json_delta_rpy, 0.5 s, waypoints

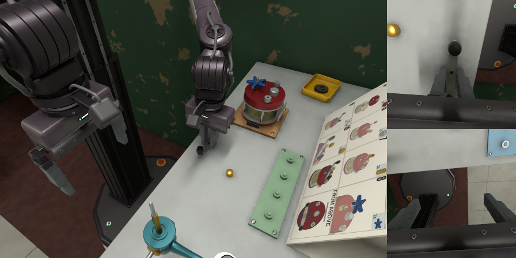R 209 -243 177, 0 0 -100, 0 -100 0, 110. L 284 19 15, 0 0 -100, -100 0 0, 17. Base. Camera 485 -369 489, -39 60 -70, 86 51 -3

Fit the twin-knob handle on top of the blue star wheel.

{"right": {"rotation": {"roll": -0.1, "pitch": 0.0, "yaw": 0.0}}, "left": {"position": {"x": 5.0, "y": 15.7, "z": 73.1}, "rotation": {"roll": -0.1, "pitch": -0.1, "yaw": 0.0}, "grip": 0.00}}
